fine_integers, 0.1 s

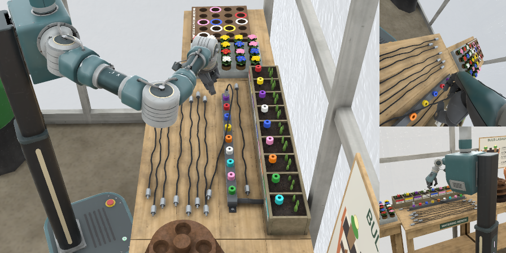R 515 -194 193, 21 -31 -93, 14 95 -29, 15, tips 18 26 106, 17 68 108, 7 43 75, -10 40 66, -21 40 59. Base. Camera -40 -1353 1192, 28 69 -67, 92 -40 -3
51541,-19376,19252,1607,28742,-4470,1461,1758,2584,10632,1747,6767,10773,655,4322,7483,-1015,4000,6613,-2125,3954,5912,0,0,0

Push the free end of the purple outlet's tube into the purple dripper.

48935,-24512,18645,-2212,29933,-4330,1478,1750,2576,10631,1747,6754,10767,574,4401,7535,-947,4011,6582,-2099,3951,5913,10,10,-2
